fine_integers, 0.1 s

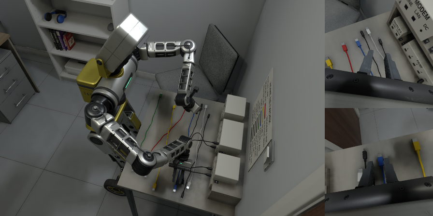R 449 -260 58, 3 -64 -77, -100 -4 0, 24. L 459 157 161, 39 51 -76, 80 -60 0, 27. Base. Camera 502 -746 1285, -17 59 -79, 96 29 1
44850,-26046,5803,18546,-17870,6771,2374,45854,15690,16144,-24105,-12061,-8854,2674,0,0,0

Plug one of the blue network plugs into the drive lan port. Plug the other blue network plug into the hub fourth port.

44857,-26082,5695,18579,-17894,6785,2374,45266,18281,15644,-22783,-13733,-8374,2674,-3,-1,-1
